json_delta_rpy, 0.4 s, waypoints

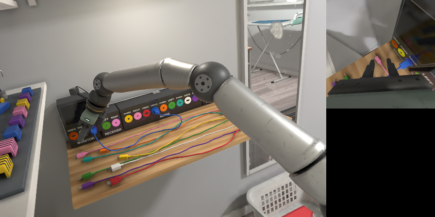R 792 217 81, 43 40 -81, 68 -73 0, 35. Base. Camera -17 473 482, 72 -57 -40, -66 -73 -15

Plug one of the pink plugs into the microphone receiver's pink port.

{"arm": {"position": {"x": 4.0, "y": 22.9, "z": -40.5}, "rotation": {"roll": 4.2, "pitch": -4.3, "yaw": 13.1}}}
